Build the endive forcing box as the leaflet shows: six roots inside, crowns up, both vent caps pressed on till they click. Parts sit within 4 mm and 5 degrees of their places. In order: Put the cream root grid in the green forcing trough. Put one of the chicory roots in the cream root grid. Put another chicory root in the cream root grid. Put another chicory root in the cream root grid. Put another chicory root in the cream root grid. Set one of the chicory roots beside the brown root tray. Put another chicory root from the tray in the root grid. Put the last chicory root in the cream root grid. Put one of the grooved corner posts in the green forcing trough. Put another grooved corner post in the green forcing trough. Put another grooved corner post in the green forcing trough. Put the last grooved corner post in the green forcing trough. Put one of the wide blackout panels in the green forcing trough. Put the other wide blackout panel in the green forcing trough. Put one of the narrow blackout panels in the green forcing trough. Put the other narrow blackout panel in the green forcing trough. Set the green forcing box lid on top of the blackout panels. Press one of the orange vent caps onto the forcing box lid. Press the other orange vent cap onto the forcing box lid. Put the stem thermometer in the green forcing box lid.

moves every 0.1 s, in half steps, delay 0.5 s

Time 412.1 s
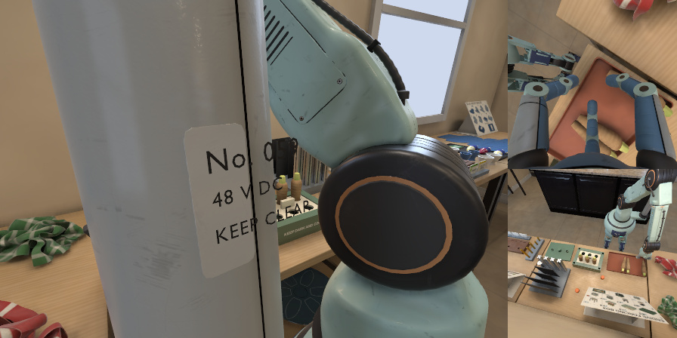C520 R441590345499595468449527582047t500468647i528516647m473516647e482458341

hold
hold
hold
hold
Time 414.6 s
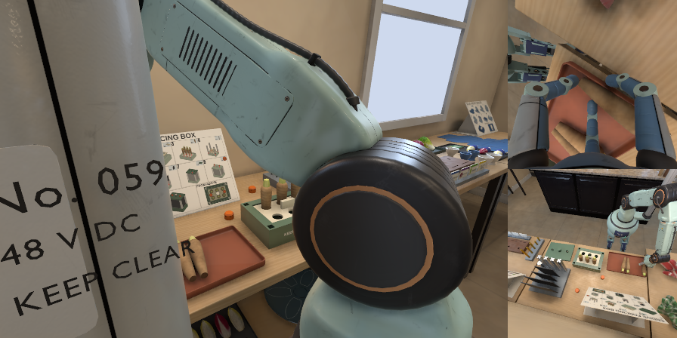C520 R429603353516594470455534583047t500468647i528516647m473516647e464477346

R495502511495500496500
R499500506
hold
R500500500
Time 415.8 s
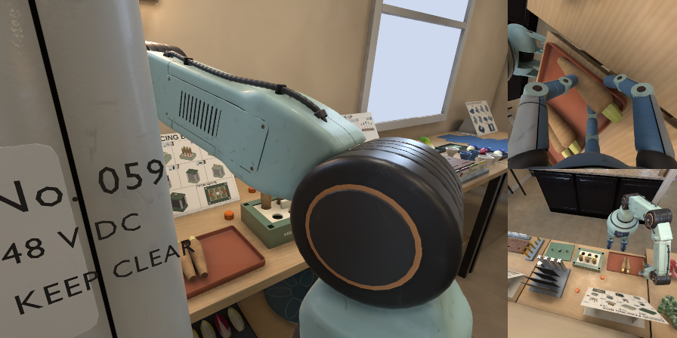C520 R422603366527583452460555573043t500467647i524513647m475514648e459497355

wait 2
R500490497505500504500
R503478493513500508500
R506462488525500514500t500506498m513492495
R510450480533500518500i490498496
R515444472537500520500t500504499i489498496
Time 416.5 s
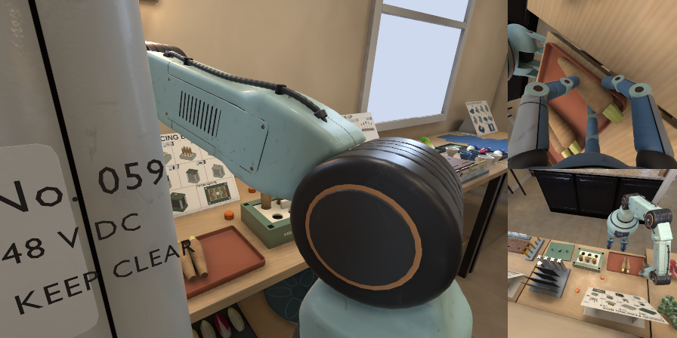C520 R422603366527583452460555573039t500470646i522512646m476514647e459497355

R518448467536500519500i489499496m513494495
R522452462536500519500m513496495
R525454460536500519500i488500496
R524444458527500513500
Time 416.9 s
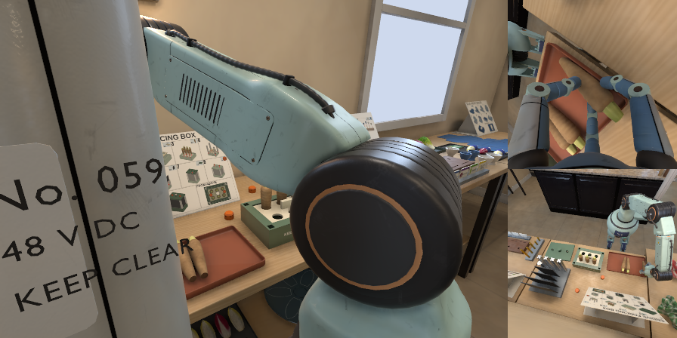C520 R422597364520591463456542580035t500473645i521509646m477512647e464479349

R522432462515498507500m513496495
R526428474508496504500t500501500m513497495
R534430486505492504500
R556438509508486504500i488500496
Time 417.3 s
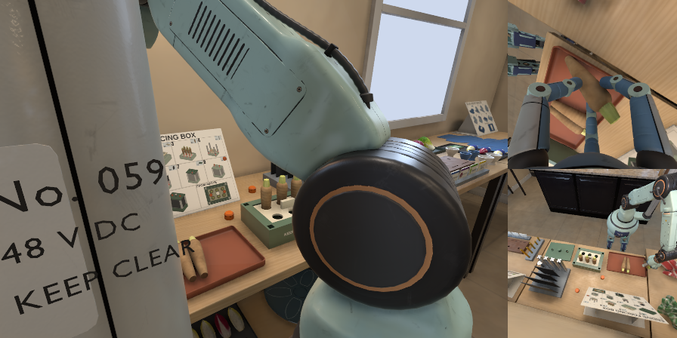C520 R426586358505599490452511587033t500474645i521509646m477511647e475457335

R577450531511482505500
R589464545509480506500
R590476554509480506500i487500496
R591482558510480507500
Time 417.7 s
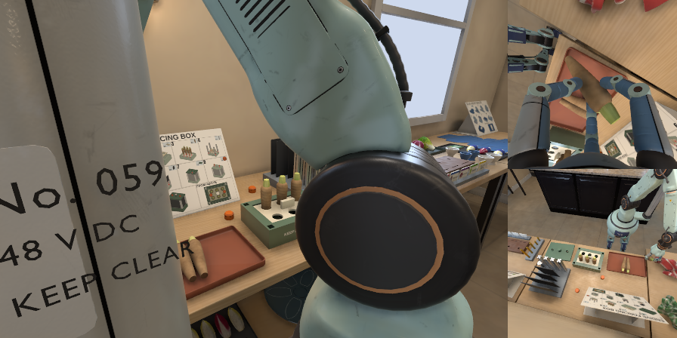C520 R432572351498600502450498587033t500474645i520510646m477512647e489444325

R591486558510480507500
R588490558510482507500i487500495m514497495
R584494558510482507500t500500499
R577496556507482507500
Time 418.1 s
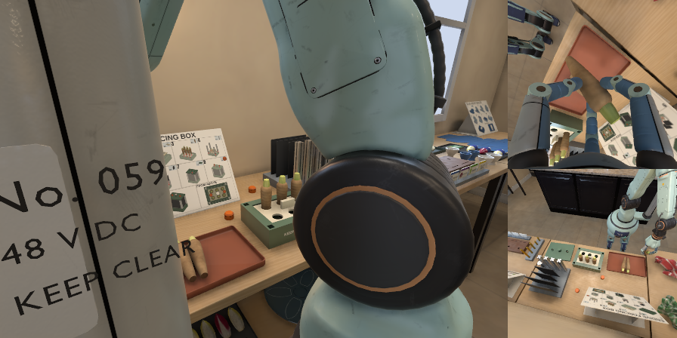C520 R449562358493599508439489579033t500475645i520510646m477512647e506437320

R571496550507484507500i488500496
R567496548507486507500t500500501m514498495
R567498548507484507500
R571498550507482507500
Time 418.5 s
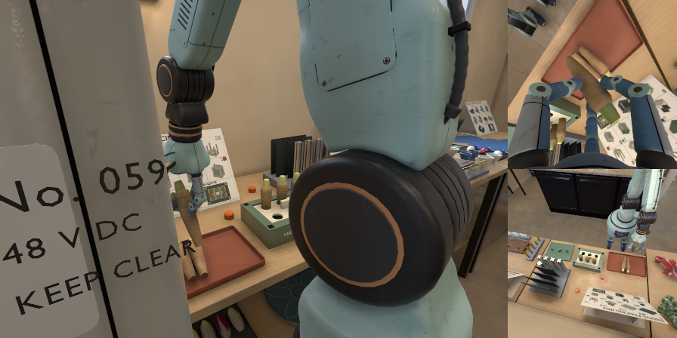C520 R468559371484598514429479568033t500475645i520511646m477512647e515434316

R576496554507482510500t500503499i491496496m512494495
R584494558508480511500
R590494561508478511500
R590496561508478511500i490498496m512496495
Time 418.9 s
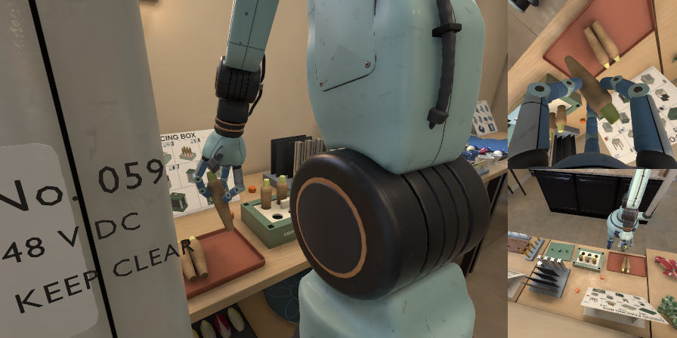C520 R481558381477596516424472559034t500474645i520510646m477512647e518434317

R591496562507478513500
R591498562507478513500i490499497
R590500564507478513500
R589504562505478514500
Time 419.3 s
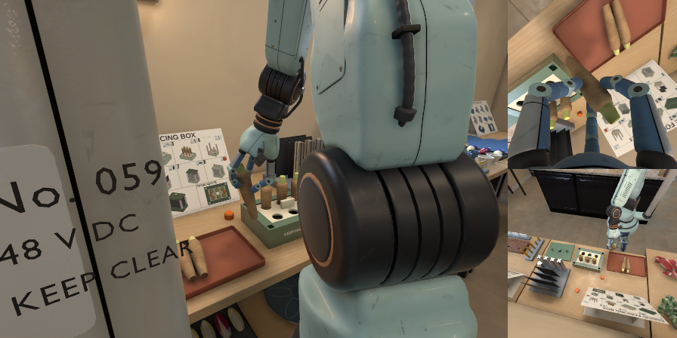C520 R500557394466592517419462544033t500475645i521509645m477511646e521436326

R590510561505478514500i489499496
R587520560503478515500
R582528557503478515500
R564538545503480515500i489500496
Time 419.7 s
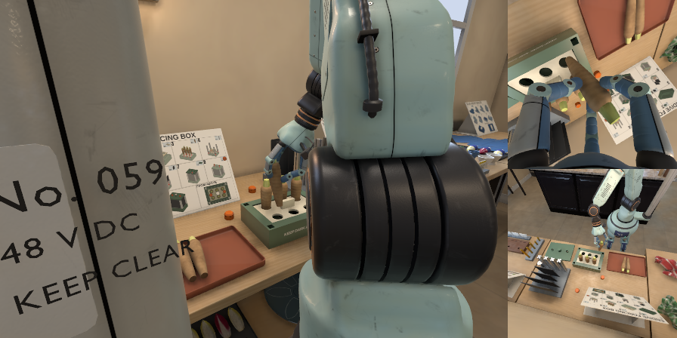C520 R520556408454588515417452528033t500475645i521509645m477511646e530442341

R541542530503484510500
R520532515502490506500
R506520505502496503500
hold
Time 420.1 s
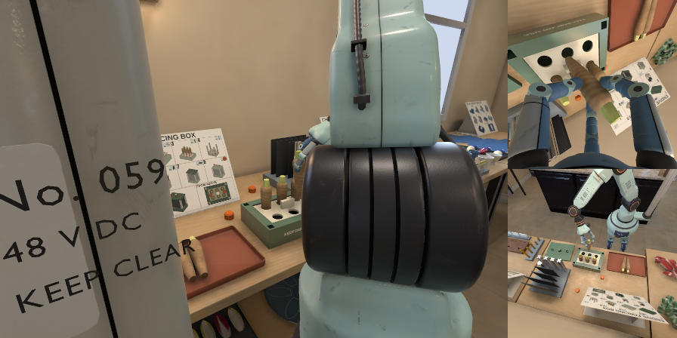C520 R539559422442581508420442512033t500475645i521509645m477511646e546456359

R500502500i489500496
hold
Rm512497496
R500502500
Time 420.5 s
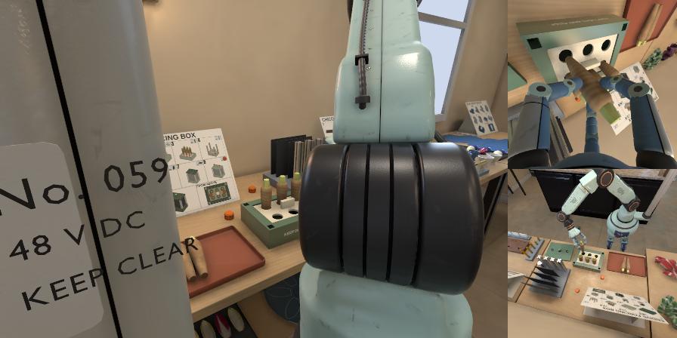C520 R547566427436577502423436503033t500475645i521509645m477511646e552466366

R496512501499500498500
R490526503
R491540501499500498500i489499496m513496495
R497552502
R500552500
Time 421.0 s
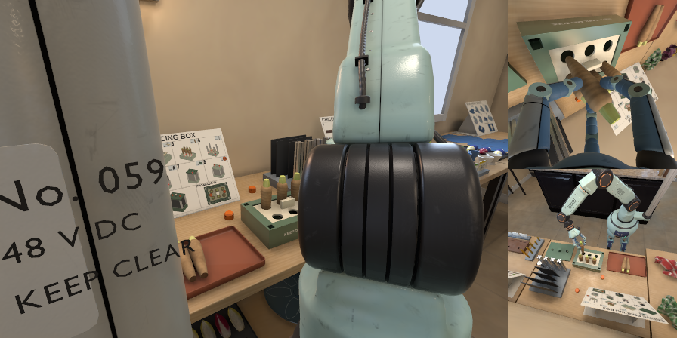C520 R547567427436577503423436503033t500475645i521510645m477511646e553466366

R500544500
R499530498
R500516500t500502499
R500506500i488500496
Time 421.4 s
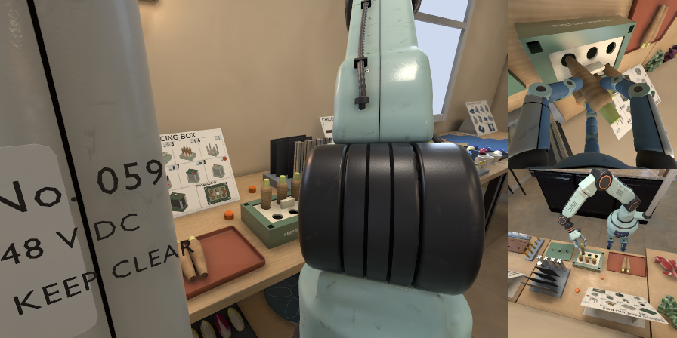C520 R545573428437577502423437503033t500475645i520510645m477512646e552469368

hold
R500500500
Ri488499496m513497495
Rt500501500i491499497m510498497
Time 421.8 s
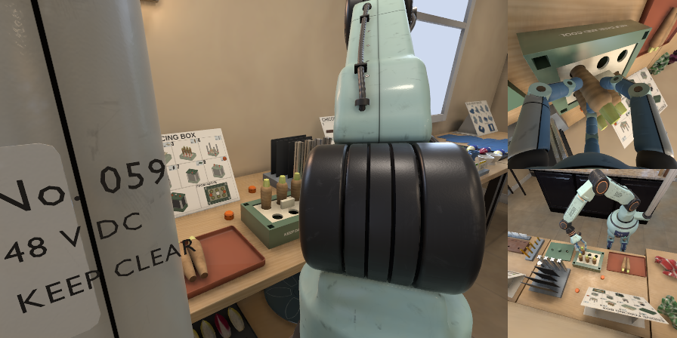C520 R545582428437577502423437503033t500475645i520510645m477512646e554474372

Ri497500499m503499499
Rt500499500i501500500m499500500
Rt500497500i503502500m497501500
Rt500495500i504502500m497502500
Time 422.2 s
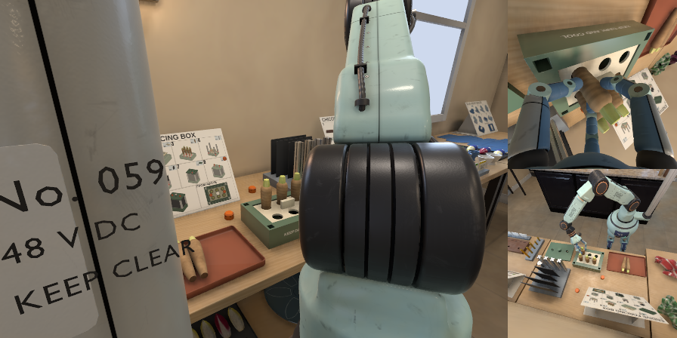C520 R545583428437578502422437503033t500475645i520510645m477512646e554475372

hold
Rt500499500i504503500m497502500
Rt500500501
R500498500t500499501i503503501m498502500
R506482501t500497501
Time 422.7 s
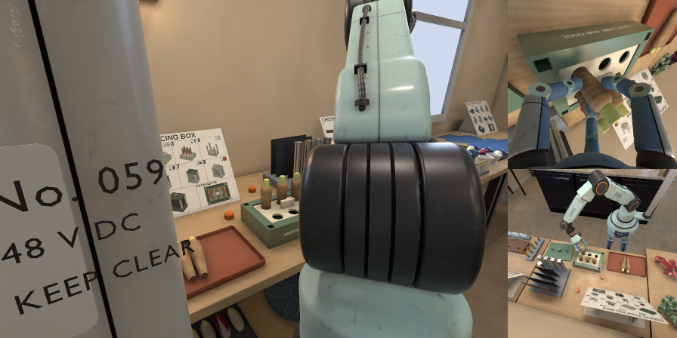C520 R545583428437578502422437503038t500473645i523511646m474513647e554474372

R512464499t500498501m501501500
R517442496500504493500
R513426491498510487500
R485428479496520478500
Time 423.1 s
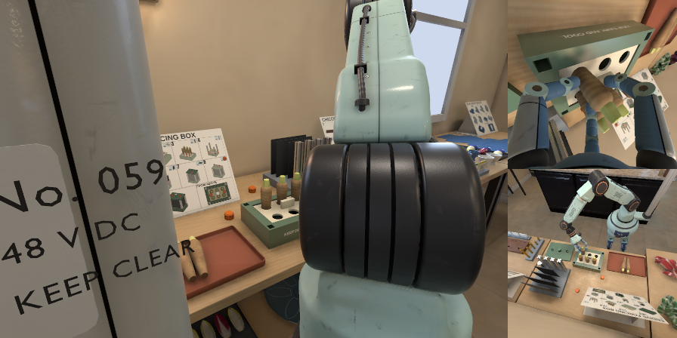C520 R545583428437578502422437503044t500471645i526514646m472515647e554474372

R452442468496530466500
R422462460492534461500
R405482457489534461500
R404498463487532465500
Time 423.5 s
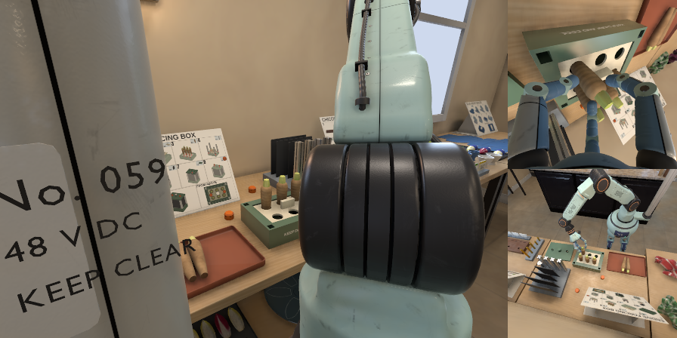C520 R548574427440580503420440505048t500468646i528515646m472516647e552466366

R407508470487530468500
R414514476486528473500
R416518479485528476500
R417522483484528474500
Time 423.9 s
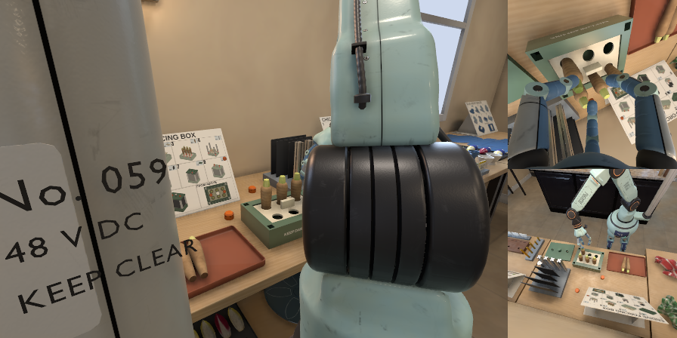C520 R536563420463592511412461527048t500468646i528515646m472516647e533448350

R411524485483528476500
R403526488480528475500
R398528492477530475500
R394532492475532476500
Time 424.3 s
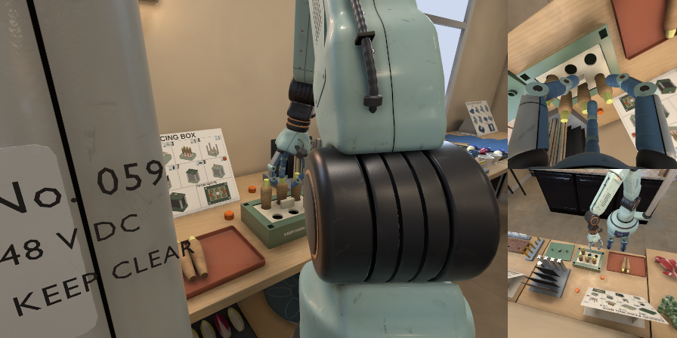C520 R520565414485598508413483546048t500469646i528515646m472516647e523445345

R394534492476532477500
R395538491476530480500
R399540489477528485500
R403548485478526486500
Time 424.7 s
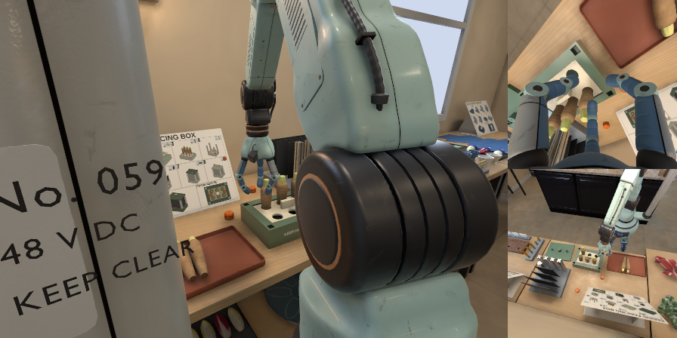C520 R500570410504600496423506564048t500469646i528515646m472516647e511449350

R414554483479524488500
R436556479481520491500
R460552479484516494500
R483536483490510497500
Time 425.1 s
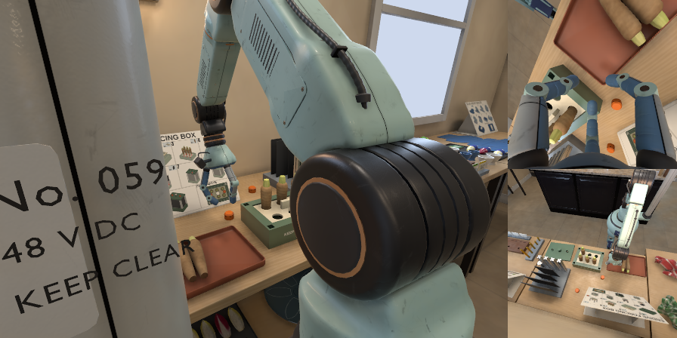C520 R475578407520594473445533577048t500469646i528515646m472516647e492469364

R497520490494506499500
R501508494
hold
hold
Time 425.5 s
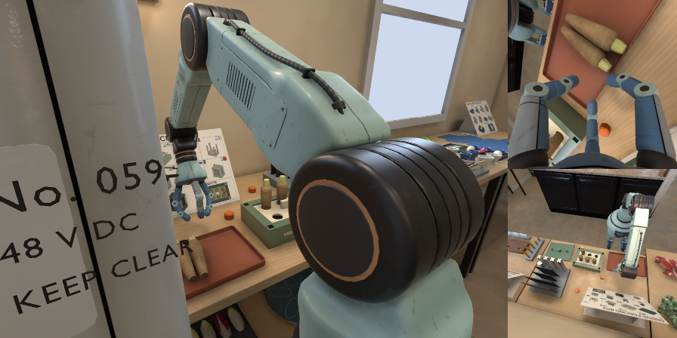C520 R458589402522587456462550578048t500469646i528515646m472516647e482487370

R503508493
R505518487
R507524483
R506526481
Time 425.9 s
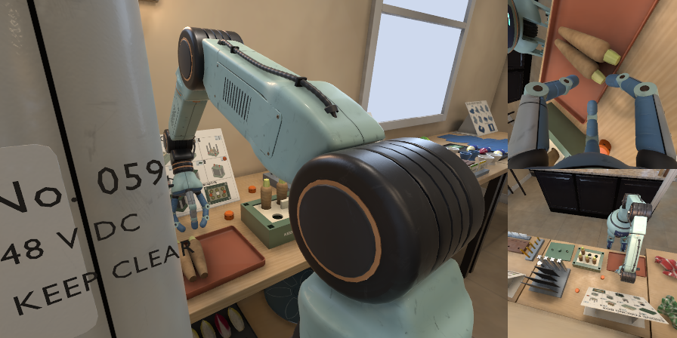C520 R457593400521585451466553577048t500469646i528515646m472516647e481490371

R511522487
R518516494
R525506504
R529502509
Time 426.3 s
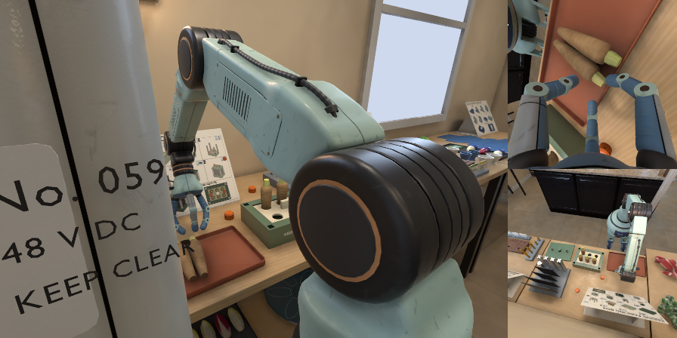C520 R458596398521585451466553578048t500469646i528515646m472516647e481490371

R524500510
R515500507
R507500503
hold
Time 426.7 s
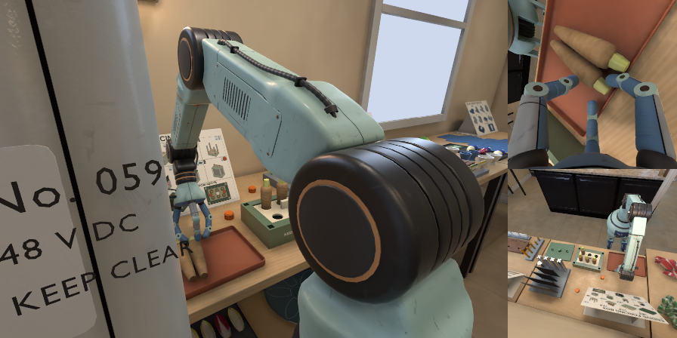C520 R461600396521585451466553578048t500469646i528515646m472516647e482490372

hold
hold
R496484508
R493468517503504500500t500495500i504503500m496502500
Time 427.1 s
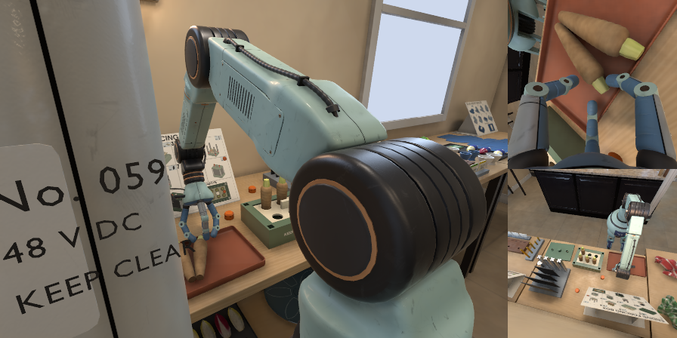C520 R465600398521585452466553578048t500469646i528515647m472516647e484489373

R493460517507522503500
R495458511512542503500
R502462499517554503500
R505470487520562503500
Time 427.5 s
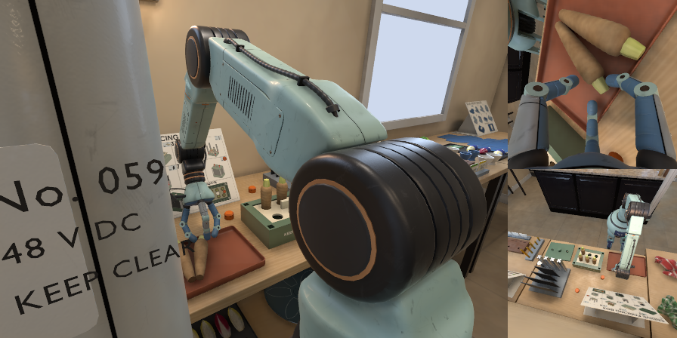C520 R465599398521585451466553578048t500469646i528515647m472516647e484489372

R506478481520564500500
R506482478519564496500
R507488475518564494500
R507494473520564493500
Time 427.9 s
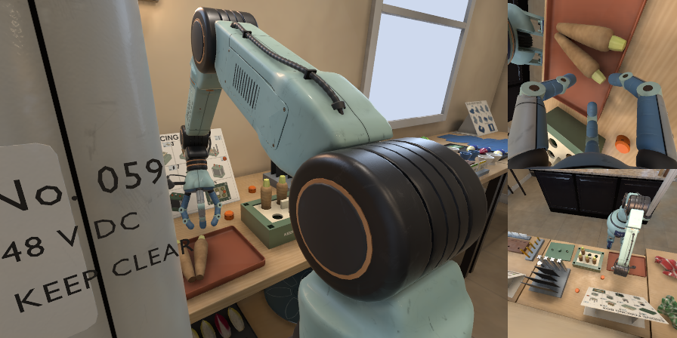C520 R464590401507589455488545588057t500464647i532518647m469518647e490479370

R509498471519562492500
R507502473516562488500
R507506475514562485500
R505510477514562485500
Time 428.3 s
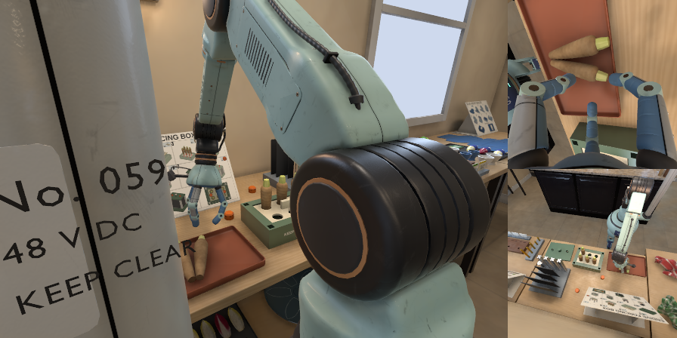C520 R464587396490595471533531589057t500464647i532518647m468518647e496464361

R505516479511560485500
R504520482508556484500
R502520486505548487500
R501518492505536489500
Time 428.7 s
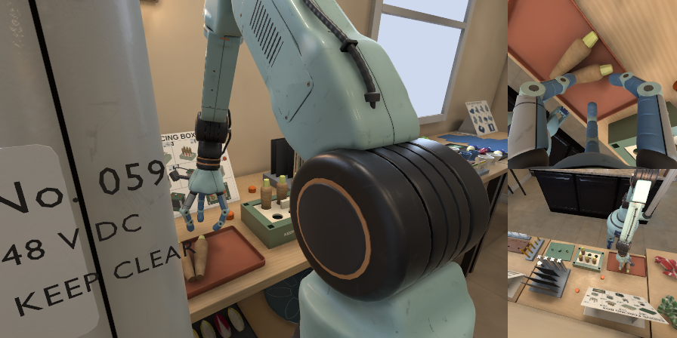C520 R466587391488599489573516566057t500464647i532518647m468518647e498456353

R501514494503524493500
R500510497499514496500
R500504500500506497500
hold
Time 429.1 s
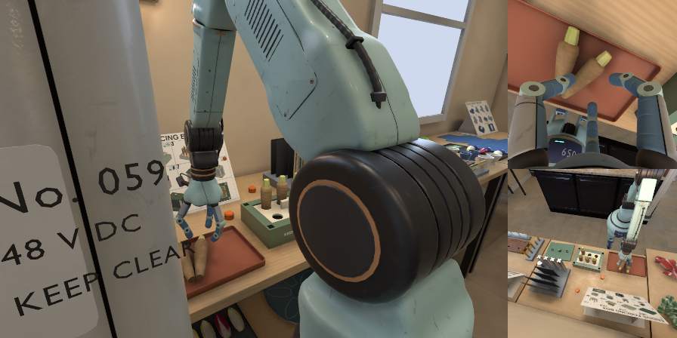C520 R467591388495600498594505535057t500464647i532518647m468518647e495455350

hold
hold
R500514500500504500500
R500530497500508500500
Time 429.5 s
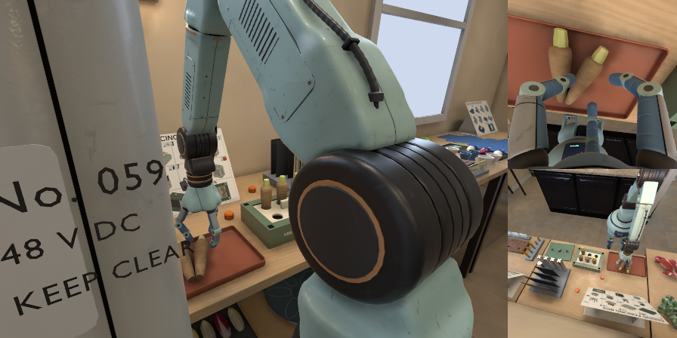C520 R468593387500600500598500520057t500464647i532518647m468518647e493456351

R500540497
R502542499500502500500
R500534500
R500520500
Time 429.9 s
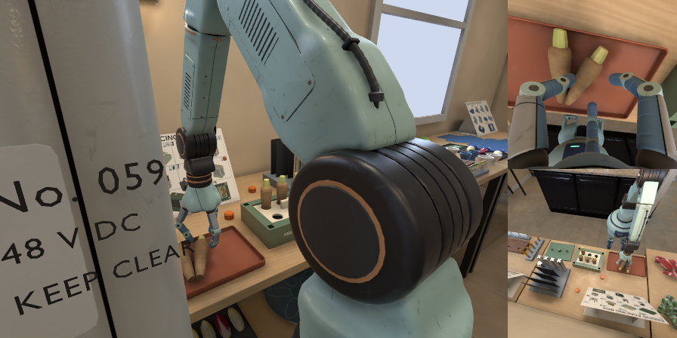C520 R468594387500600500598500519057t500464647i532518647m468518647e493456350

hold
hold
Rt500505500i496498500m505497500
hold
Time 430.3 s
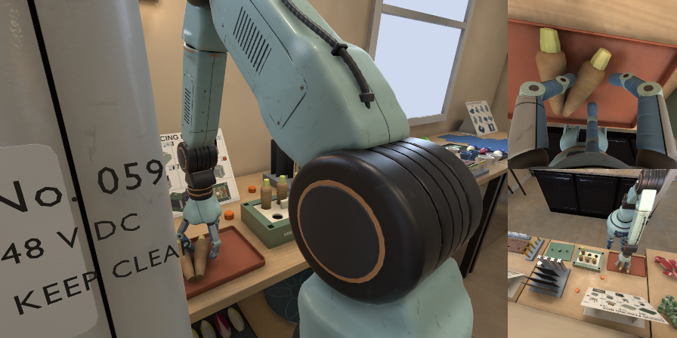C520 R468603386500600500599500516057t500463647i532518647m468518647e489462355

Rt500505500i496498500
Rt500505500i496497500m505497500
Rt500499500i499499500m505498500
Rt500499500m505498500
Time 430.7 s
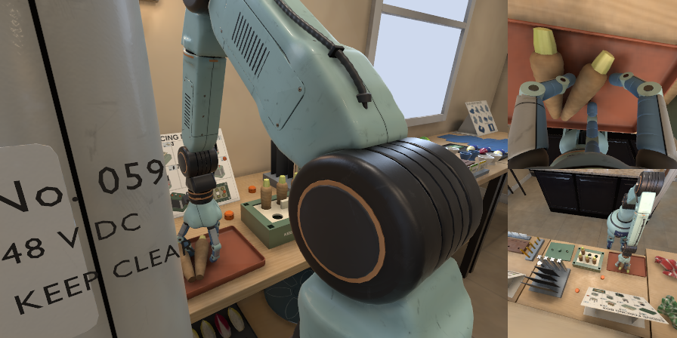C520 R468604386500600500599500516057t500463647i532518647m468518647e489463356

Rt500501500i499499500m501500500
Rt500507498i495497498m505497498
Rt500510497i489494496m509494496
Rt500512496i486492495m512492494
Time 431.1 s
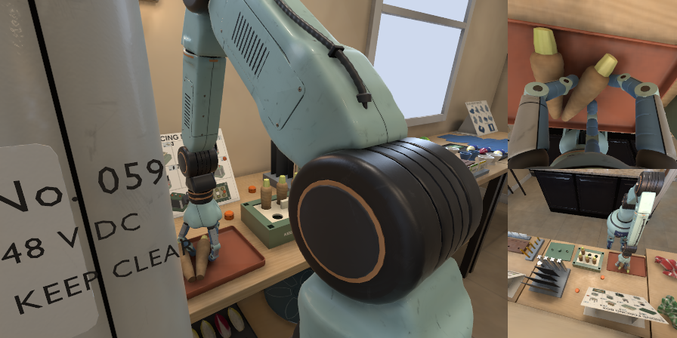C520 R468604386500600500599500516047t500468647i528517647m474515647e489463356

hold
Rt500511497i490491496m508494496
Ri492491497m506495498
hold
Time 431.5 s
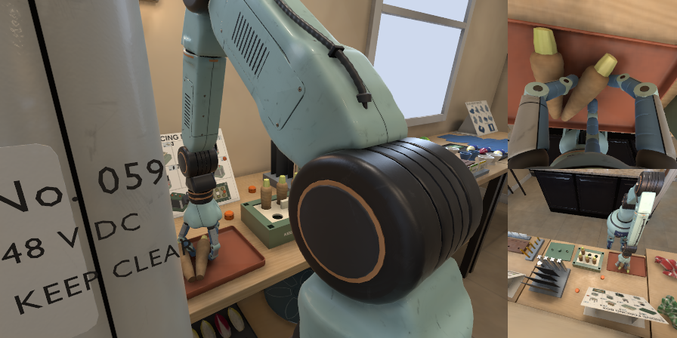C520 R468604386500600500599500516044t500469647i527516646m477514647e489463356

hold
R500484500
R500466500i492490496m505494497
R500448500500502500500
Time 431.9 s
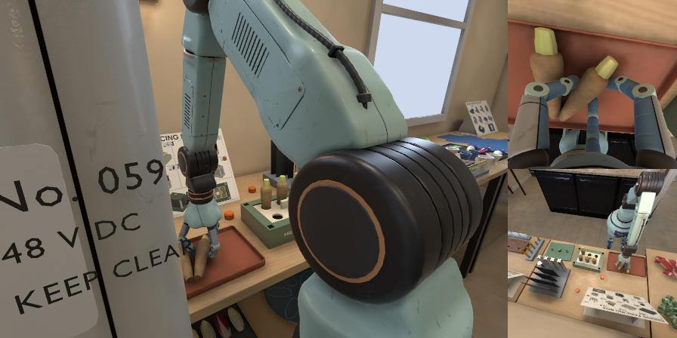C520 R468604386500600500599500516038t500470646i523516646m481512645e489463356

R498434504500506500500
R490432524500520500500
R483442549500536500500
R475460572497548500500t500511496i493490496
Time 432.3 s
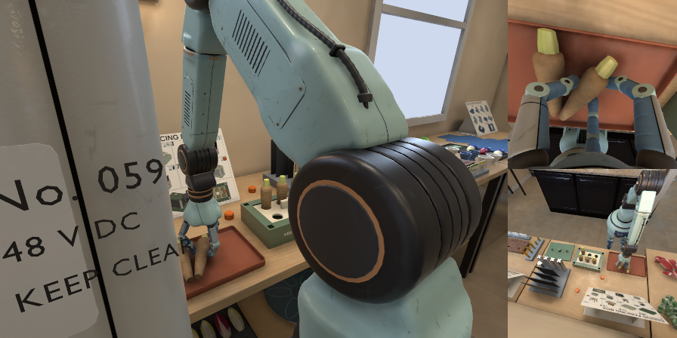C520 R468600386500600500599500516038t500470646i523515646m482512645e490460354

R470478588500554500500
R468498592500556500500
R468514589500556500500m503494498
R473536579502552499500
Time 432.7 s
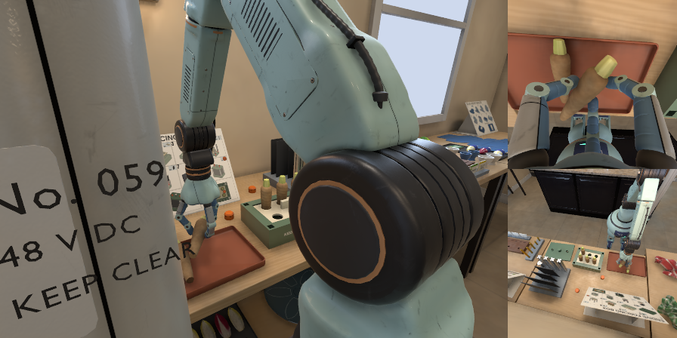C520 R466587391500600501600500500038t500470647i524515646m482512645e494454349

R479552564503544500500
R488556535503528500500
R497554512501514502500
R498550501
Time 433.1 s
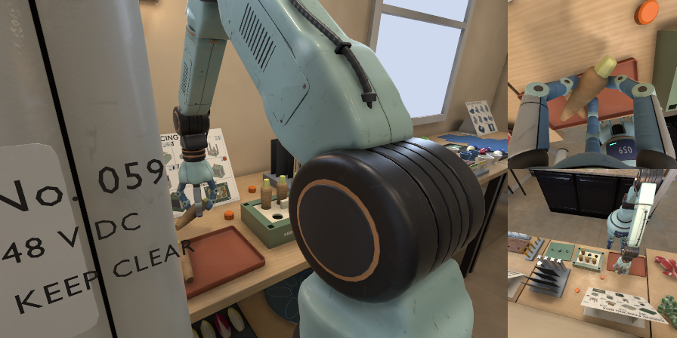C520 R459585411500600499592500460038t500469646i524514646m482512645e492463358

R500546500
R499532498
R500518500
R502508499i494490496m502495498
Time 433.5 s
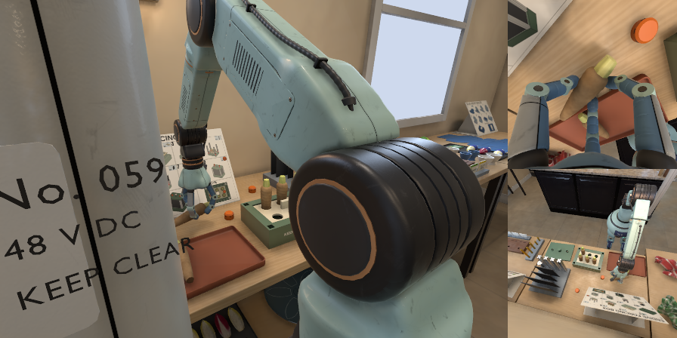C520 R456597420500600500580500440038t500469646i524514646m481511645e488475366

hold
hold
hold
Rt500509497i495493498m501496499
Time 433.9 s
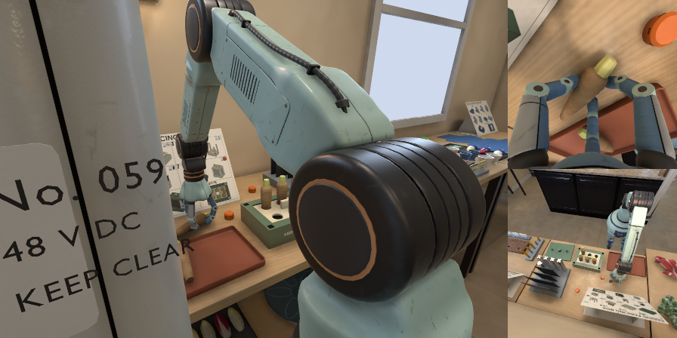C520 R456604420500600500579500439038t500469646i524514646m481511645e487479368

Rt500503499i498497499m500499500
Rt500499500i501501500m499501500
Rt500497500i503501500m497502500
Rt500496500i504502500m496502500
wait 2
